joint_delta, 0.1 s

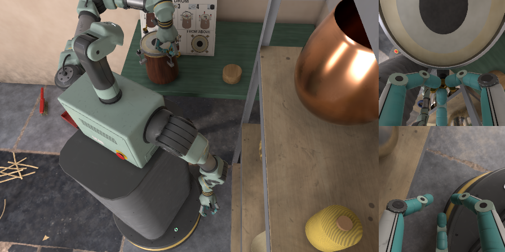R joints 17 19 -109 39 -134 46 117, 88 -314 333, -34 -25 -91, -28 95 -15, 36, tips 0 -26 146, 22 13 147, -22 13 147. L joints 106 32 -100 105 -109 103 49, 473 130 991, -1 0 -100, 99 16 -1, 11, tips 0 15 131, 10 -5 129, -12 -7 130. Torso joints 338. Base. Camera -249 -478 1839, 43 31 -85, 53 -85 -4

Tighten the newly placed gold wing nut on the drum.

R500500500500500500500501t500500501i501500500m500500500 L523496469502523469154489t500493495i492504494m510506492 B500500500
